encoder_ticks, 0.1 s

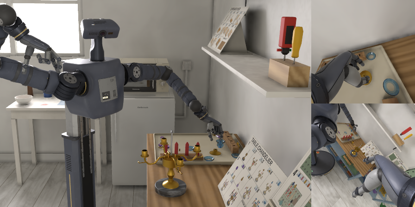R joints 51 124 -17 92 154 -107 -53, 219 -460 607, 0 0 -100, 50 87 0, 96, tips 15 -12 123, 24 106 124, 6 107 125, -10 40 66, -21 39 60. L joints 9 84 -41 103 28 -38 106, 483 501 108, 26 -23 -94, -67 -74 0, 23, tips 15 -21 124, 16 -73 125, 6 -43 75, -10 -40 66, -22 -39 60. Torso joints 745. Base. Camera 1294 -1253 829, -56 79 -26, 81 58 1
2633,3462,1856,3098,3796,831,1450,96,15,-12,123,24,106,124,6,107,125,-10,40,66,-21,39,60,2152,3000,1586,3222,2372,1613,3259,23,15,-21,124,16,-73,125,6,-43,75,-10,-40,66,-22,-39,60,745,0,0,2048

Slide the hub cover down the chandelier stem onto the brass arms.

2633,3462,1856,3098,3795,831,1450,96,15,-12,123,24,106,124,6,107,125,-10,40,65,-21,39,59,2108,2972,1580,3167,2297,1664,3347,23,15,-20,124,15,-74,125,6,-44,74,-10,-40,65,-21,-39,59,745,0,0,2048
